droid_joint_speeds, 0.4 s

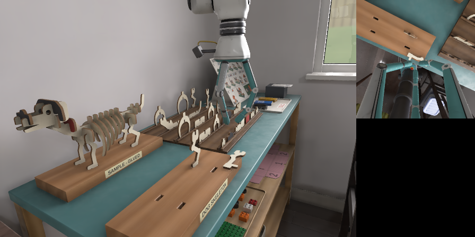R joints 81 50 -101 119 -105 76 16, 370 -136 157, 1 2 -100, -57 -82 -2, 22, tips 0 -18 200, 15 8 200, -15 9 200. Torso joints 515. Base. Camera 471 460 342, 6 -95 -29, -100 -4 -5

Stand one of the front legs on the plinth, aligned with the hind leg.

[-0.03, 0.25, -0.03, 0.10, -0.01, -0.19, -0.66, 0.87, 0.000, 0.000, 0.000, 0.000, 0.000, 0.000, 0.000, 0.000, 0.000, 0.000, 0.000, 0.000, 0.000]
